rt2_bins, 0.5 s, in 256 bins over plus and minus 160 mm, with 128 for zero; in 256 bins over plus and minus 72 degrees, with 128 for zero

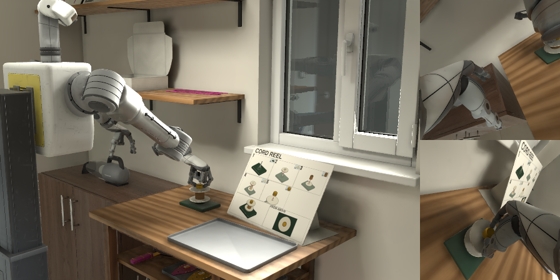R 692 -18 88, 0 2 -100, 38 -92 -2, 17, tips 16 27 123, 18 71 123, 7 49 68, -11 47 60. L 517 289 217, 0 0 -100, -99 -12 0, 104, tips 9 11 133, 26 -112 135, 7 -113 135, -11 -43 71. Base. Camera -703 -1446 673, 70 69 -19, 70 -72 -1

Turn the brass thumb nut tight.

0 128 128 128 127 126 224 205 128 125 128 128 131 128 128 128 128 128 128 128 128 128 128 128 128 128 0 128 128 128 128 128 128 128 128 128 128 128 128 128 128 128
